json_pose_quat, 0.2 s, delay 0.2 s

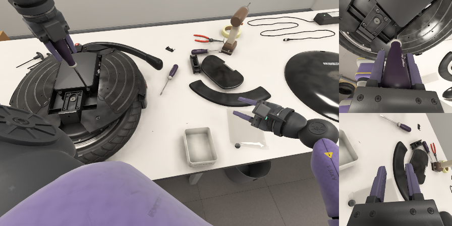R 435 39 173, 23 87 -43, 71 15 68, 30. L 238 475 289, 1 0 -100, 99 -14 1, 32. Camera 92 43 569, 44 31 -84, 58 -82 0
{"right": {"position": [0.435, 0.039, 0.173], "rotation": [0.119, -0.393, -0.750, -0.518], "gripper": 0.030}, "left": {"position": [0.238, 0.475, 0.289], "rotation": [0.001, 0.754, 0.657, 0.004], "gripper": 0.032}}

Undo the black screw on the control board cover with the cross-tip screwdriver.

{"left": {"position": [0.238, 0.474, 0.287], "rotation": [0.001, 0.955, 0.297, 0.002], "gripper": 0.001}}
